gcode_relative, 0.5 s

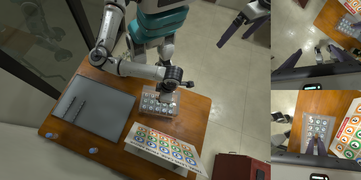R 489 -201 147, 0 1 -100, 84 -55 -1, 13. L 420 133 379, 0 0 -100, 0 -100 0, 128. Base. Camera 652 -419 852, -34 15 -93, 38 93 1

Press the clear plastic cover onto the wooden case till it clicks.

T1 G91 G1 X0.6 Y-0.9 Z-35.4 A-0.4 B-0.2 C-0.1 S0.0
